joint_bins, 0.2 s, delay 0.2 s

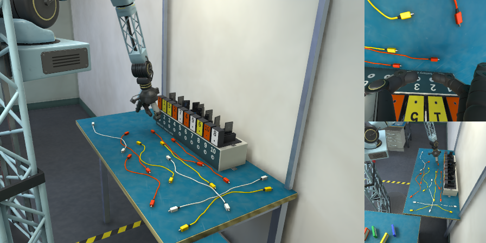R joints -22 70 -8 94 -1 4 -51, 753 173 912, 24 -5 -97, 30 95 3, 30, tips 0 -28 158, 30 122 159, 0 25 160, -30 122 159. Torso joints 841. Camera -370 -868 1493, 74 56 -37, 61 -79 4

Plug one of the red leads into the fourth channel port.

125 134 126 122 129 123 130 50 128 128 128 128 128 128 128 128 128 128 128 128 128
